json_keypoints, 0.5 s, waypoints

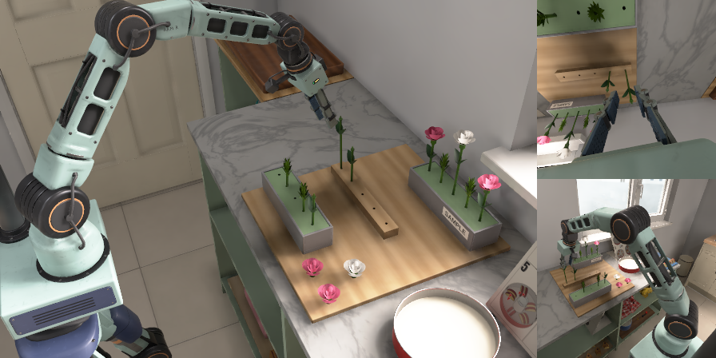R 687 160 235, 38 6 -92, -17 98 -1, 36. Base. Camera 157 -936 1042, 25 73 -64, 93 -36 -6
{"arm": {"points": [640.9, 152.7, 345.9, 691.4, 132.3, 235.3, 681.7, 187.8, 235.0]}, "base": [0.0, 0.0, 0.000]}

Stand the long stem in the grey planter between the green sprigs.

{"arm": {"points": [687.9, 172.0, 366.0, 732.1, 143.8, 254.4, 731.8, 200.1, 254.3]}, "base": [0.1, 0.4, 0.000]}
